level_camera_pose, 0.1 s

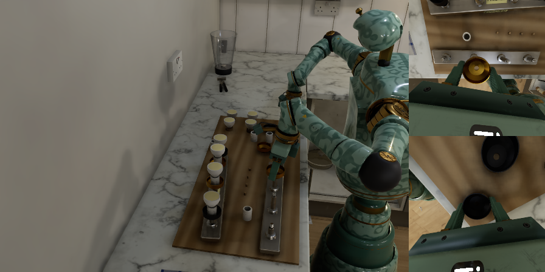R 367 883 1606, -10 99 -14, -84 0 54, 56. L 207 726 1022, -16 99 7, 39 0 92, 56. Base. Camera 1821, -1 51 86, 100 1 0
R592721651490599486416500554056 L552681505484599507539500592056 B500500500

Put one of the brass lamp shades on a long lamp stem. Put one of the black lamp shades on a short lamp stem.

R592721652490599486416499554050 L552683504484599506539501592051
